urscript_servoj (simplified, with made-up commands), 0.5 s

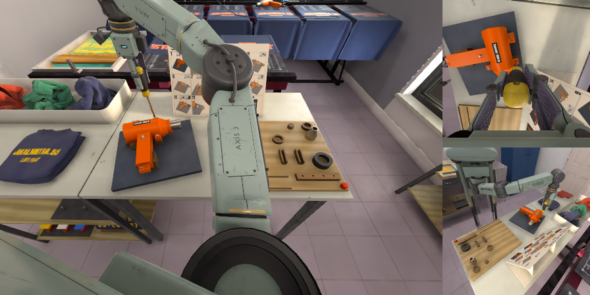R joints -17 110 -81 56 -76 105 -38, 646 466 235, -3 6 -100, 91 41 0, 30. Torso joints 611. Base. Head 20 50. Camera 228 26 537, 60 22 -77, 34 -94 0
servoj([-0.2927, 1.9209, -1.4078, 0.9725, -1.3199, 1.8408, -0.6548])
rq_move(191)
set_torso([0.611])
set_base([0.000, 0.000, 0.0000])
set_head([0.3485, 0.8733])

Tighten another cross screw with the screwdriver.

servoj([-0.3503, 1.8993, -1.3780, 0.8833, -1.3680, 1.9328, -1.8286])
rq_move(209)
set_base([0.000, 0.000, -0.0001])
